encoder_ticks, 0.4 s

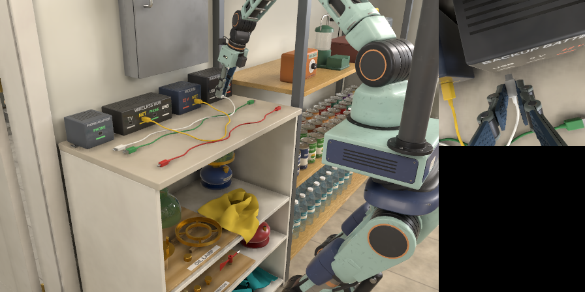R joints 18 45 -3 83 16 34 -32, 667 -199 906, 35 0 -94, -1 -100 0, 16. Torso joints 348. Base. Camera -238 1017 1315, 55 -74 -39, -80 -60 0
2252,2556,2009,2991,2234,2440,1689,16,348,0,0,2048

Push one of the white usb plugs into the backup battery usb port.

2241,2580,2002,2945,2229,2462,1706,0,348,0,0,2048
